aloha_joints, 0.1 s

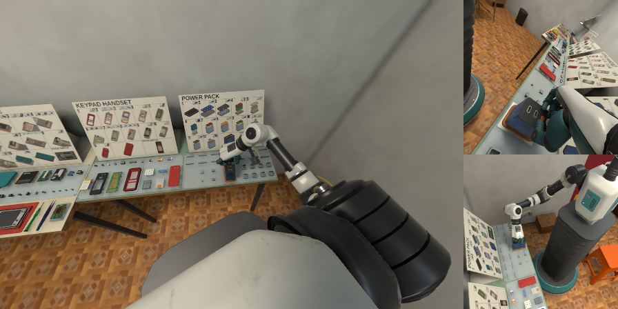R joints 5 32 95 -115 80 114, 396 -208 888, 5 -2 -100, 38 93 1, 9, tips 17 29 105, 18 63 106, 6 43 70, -10 40 62, -21 39 56. Torso joints 414. Base. Head -29 54. Camera 58 -38 1507, 50 -28 -82, -48 -88 0
[0.084, 0.557, 1.666, -2.012, 1.401, 1.987, 0.10, 0.017, 0.029, 0.105, 0.018, 0.063, 0.106, 0.006, 0.043, 0.070, -0.010, 0.040, 0.062, -0.021, 0.039, 0.056, 0.414, 0.000, 0.000, 0.000, -0.500, 0.950]

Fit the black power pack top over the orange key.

[0.089, 0.575, 1.692, -2.007, 1.418, 2.016, 0.08, 0.018, 0.029, 0.105, 0.019, 0.061, 0.106, 0.006, 0.043, 0.068, -0.010, 0.040, 0.060, -0.021, 0.040, 0.054, 0.414, 0.000, 0.000, 0.000, -0.498, 0.951]
